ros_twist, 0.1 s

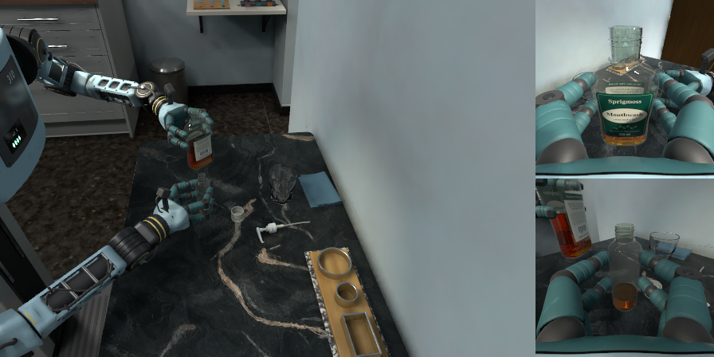R 456 -25 104, 71 71 -5, 71 -71 1, 30, tips 19 -23 131, 19 24 131, -19 23 131, -19 -23 131. L 459 122 182, 57 -82 -9, -82 -57 0, 66, tips 19 41 131, 19 -41 131, -19 -41 131, -19 41 131. Base. Camera 475 -689 717, 16 74 -65, 98 -19 3

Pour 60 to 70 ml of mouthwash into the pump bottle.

right_twist: {linear: {x: 0.009, y: 0.002, z: -0.006}, angular: {x: 0.00, y: 0.00, z: 0.00}}
right_gripper: {position: 0.015}
right_thumb: {thumb_x: 0.000, thumb_y: 0.000, thumb_z: 0.000}
right_index: {index_x: 0.000, index_y: 0.000, index_z: 0.000}
right_middle: {middle_x: 0.000, middle_y: 0.000, middle_z: 0.000}
right_ring: {ring_x: 0.000, ring_y: 0.000, ring_z: 0.000}
left_twist: {linear: {x: 0.010, y: 0.001, z: -0.005}, angular: {x: 0.01, y: 0.03, z: 0.00}}
left_gripper: {position: 0.051}
left_thumb: {thumb_x: 0.000, thumb_y: 0.000, thumb_z: 0.000}
left_index: {index_x: 0.000, index_y: 0.000, index_z: 0.000}
left_middle: {middle_x: 0.000, middle_y: 0.000, middle_z: 0.000}
left_ring: {ring_x: 0.000, ring_y: 0.000, ring_z: 0.000}
cmd_vel: {linear: {x: 0.184, y: -0.144}, angular: {z: -0.49}}
